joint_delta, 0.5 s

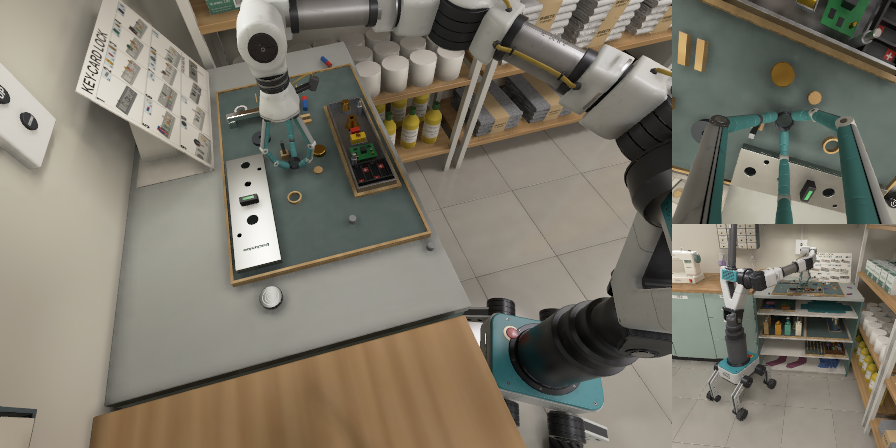R joints 116 29 -100 53 -79 95 96, 742 -190 891, 0 0 -100, -30 95 0, 25, tips 0 -18 199, 16 10 199, -17 10 199. Torso joints 188. Base. Camera 476 307 1466, 19 -50 -84, -97 -24 -7

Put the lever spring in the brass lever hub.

R512496503491503515496485t500507498i491494497m509494497 B500500500
